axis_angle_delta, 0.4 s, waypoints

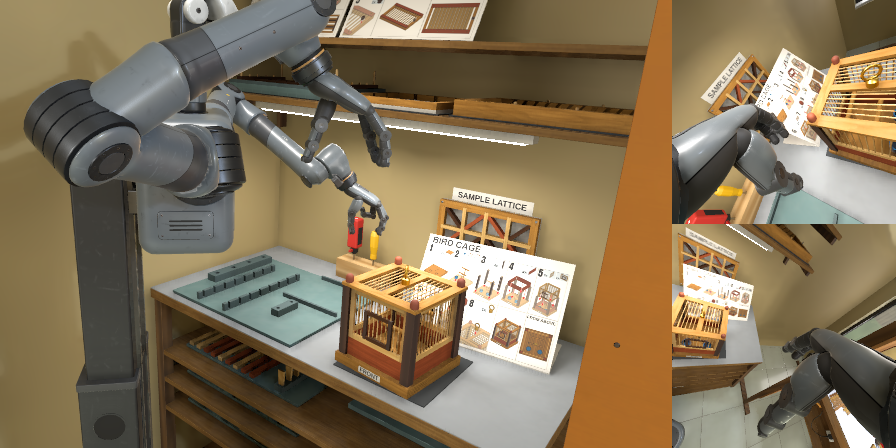R 301 -241 1441, 0 0 -100, 100 0 0, 96, tips 17 -13 122, 29 106 123, 6 107 125, -18 107 121. L 512 313 1137, 1 0 -100, -100 7 -1, 60, tips 17 -8 124, 27 -85 125, 6 -85 124, -13 -40 66. Camera 94 -1092 1588, 22 93 -29, 98 -21 6

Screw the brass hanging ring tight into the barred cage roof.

right position: 0.0 -0.1 0.0; thumb: 0.0 0.0 0.0; index: 0.0 0.0 0.0; middle: 0.0 0.0 0.0; ring: 0.0 0.0 0.0
left position: -1.2 2.9 0.0; rotation: 0.02 0.02 1.00 5.6; gripper: 6.0; thumb: 0.0 0.0 0.0; index: 0.0 0.0 0.0; middle: 0.0 0.0 0.0; ring: 0.0 0.0 0.0
